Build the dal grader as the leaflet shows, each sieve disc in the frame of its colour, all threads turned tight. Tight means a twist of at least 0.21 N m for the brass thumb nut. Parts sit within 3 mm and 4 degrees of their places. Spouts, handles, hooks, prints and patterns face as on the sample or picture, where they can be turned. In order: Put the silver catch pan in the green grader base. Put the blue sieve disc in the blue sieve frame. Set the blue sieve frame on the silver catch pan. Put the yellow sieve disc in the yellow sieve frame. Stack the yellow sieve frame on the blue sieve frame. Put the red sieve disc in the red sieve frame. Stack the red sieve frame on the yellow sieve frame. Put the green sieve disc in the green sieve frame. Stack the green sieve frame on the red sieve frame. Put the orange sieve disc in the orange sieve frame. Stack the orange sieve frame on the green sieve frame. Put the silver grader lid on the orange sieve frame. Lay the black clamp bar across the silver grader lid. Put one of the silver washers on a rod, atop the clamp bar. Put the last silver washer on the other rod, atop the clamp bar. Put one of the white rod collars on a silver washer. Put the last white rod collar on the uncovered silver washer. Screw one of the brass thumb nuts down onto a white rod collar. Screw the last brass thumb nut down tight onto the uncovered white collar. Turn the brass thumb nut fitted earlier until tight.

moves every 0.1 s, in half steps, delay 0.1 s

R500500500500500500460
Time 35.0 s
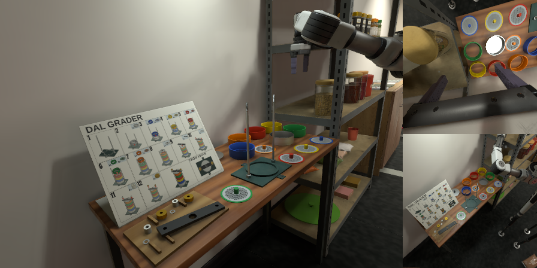C518 R620522535500600500425500434110e597481449

R498502498500502500460
R498506494500506500460
R493512488500512500500
R489518481500520500460
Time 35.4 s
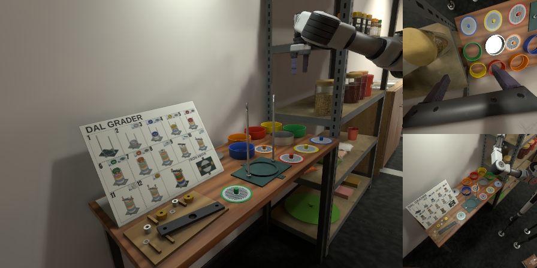C518 R619523533500600500422500437082e597482447

R486524475500528500460
R484528471500532500460
R482532467500534500466
R482532467500536500500e496530466
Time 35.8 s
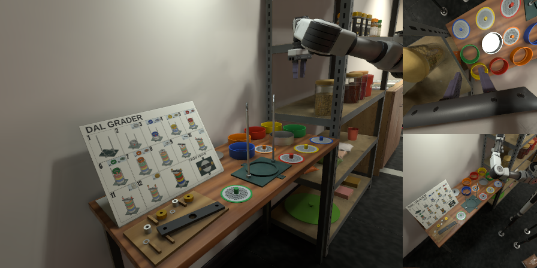C518 R616529527501600500410501457024e595490441

R482532467498536500500e500518462
R482530467498536500500e505504460
R482532467500536500500e507506457
R482532467500536500500
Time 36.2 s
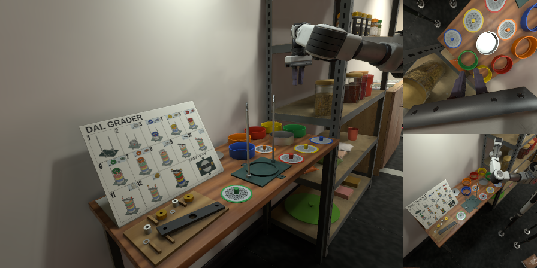C518 R612536520501600500401500483019e596492432

R482534465500536500500
R482538467500536500500
R482546467500534502500
R482556467500534502500e506540464
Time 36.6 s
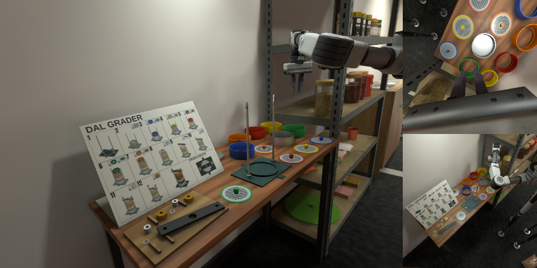C518 R608544513500600500400500510019e596501424

R482572467500534500500e507548461
R484588469498532500500e508552463
R486598477500526500500e508556471
R489600483500520500500
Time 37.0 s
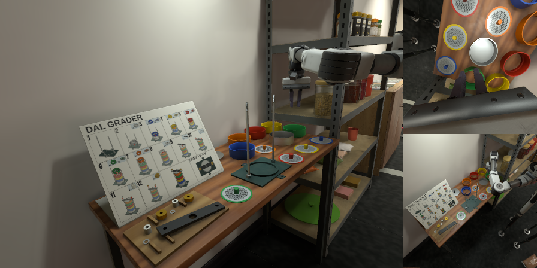C518 R605562507500600500405500533019e598512417

R493594486500514500500
R497582492
R498562496500502502500
R498540498500502502500e502514498
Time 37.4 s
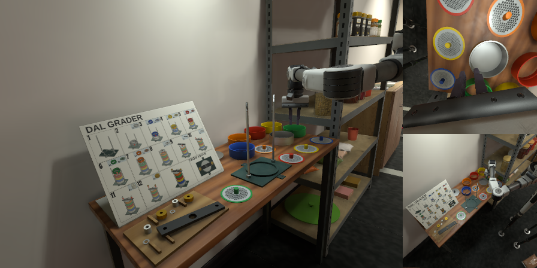C518 R604580505500600500408500539019e599523414

R500520500e500504500
R500508500e500502500
Re500498500
hold
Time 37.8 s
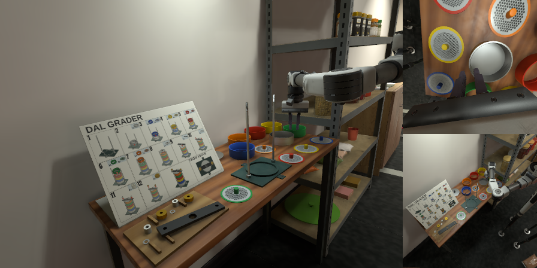C518 R604583505500600500408500539019e599523414

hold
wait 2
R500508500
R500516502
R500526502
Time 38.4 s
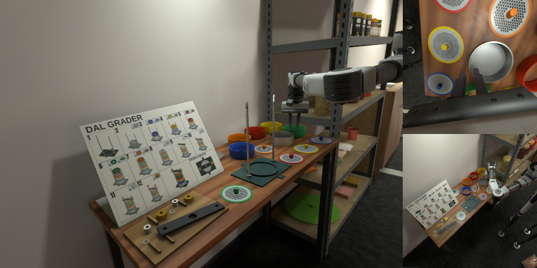C518 R604585505500600500408500539019e599524414

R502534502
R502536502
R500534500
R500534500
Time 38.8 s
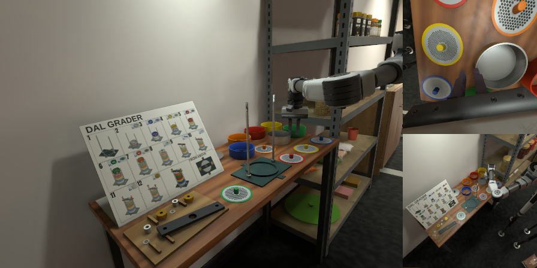C518 R604590505499600501408499539018e599527415

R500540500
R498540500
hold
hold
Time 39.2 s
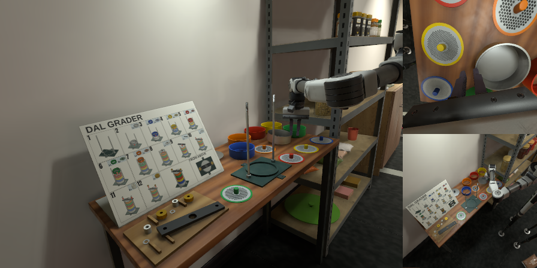C518 R605590505498600502408498540017e600528414

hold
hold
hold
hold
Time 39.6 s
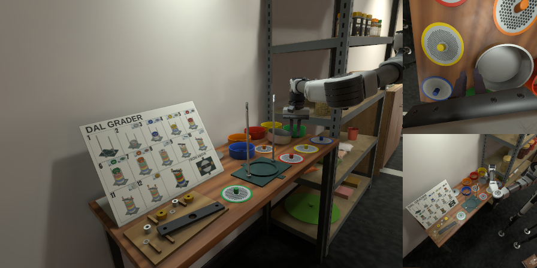C518 R604593505499600501408498539019e600529414

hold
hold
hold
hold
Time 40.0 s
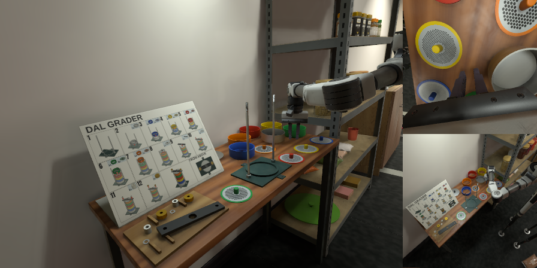C518 R604595505500600500408500539019e600530415

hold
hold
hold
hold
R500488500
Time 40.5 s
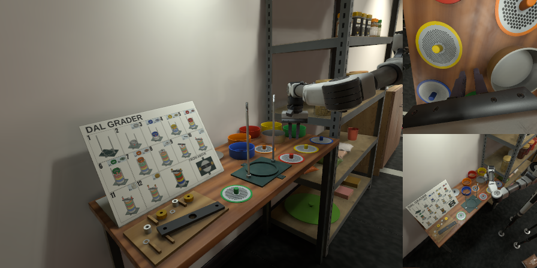C518 R604595505500600500408500539019e600529415

R500474500
R498460498500504500500
R498454496500508500500e498470496
R497470492500516500500
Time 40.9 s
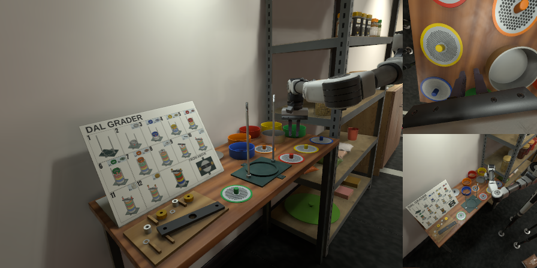C518 R604588505500600500409499541019e599525414

R495488490500522498500
R495500492500520498500
R496504496500514500500
hold
